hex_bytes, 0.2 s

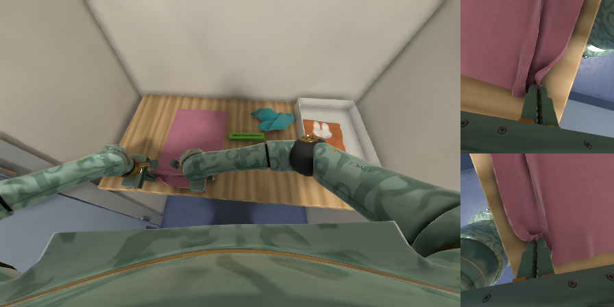R -110 615 233, -7 99 15, 8 -15 99, 4. L -317 621 246, 11 99 13, -8 14 -99, 4. Base. Camera 640, 0 86 50, 100 0 0

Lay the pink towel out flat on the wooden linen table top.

7FE7977E6834801804F838038697E67CB7F0800F8E800800800
